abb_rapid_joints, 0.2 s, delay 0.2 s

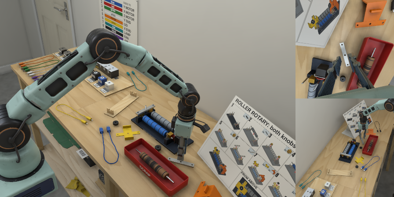R joints 10 52 -14 81 15 48 30, 583 -190 60, 1 -1 -100, -85 -52 0, 30. Torso joints 435. Base. Camera -72 -739 888, 54 63 -56, 77 -64 2
MoveAbsJ [9.8,51.8,-14.3,81.4,14.8,48.2,30.1], vmax, fine, tool0;
g_MoveTo 29.9;
Set_torso [435.3];
Set_base [0.0,0.0,0.0];

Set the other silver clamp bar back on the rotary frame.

MoveAbsJ [10.0,53.6,-13.9,81.3,15.2,46.5,29.8], vmax, fine, tool0;
Set_base [-0.2,0.0,0.0];
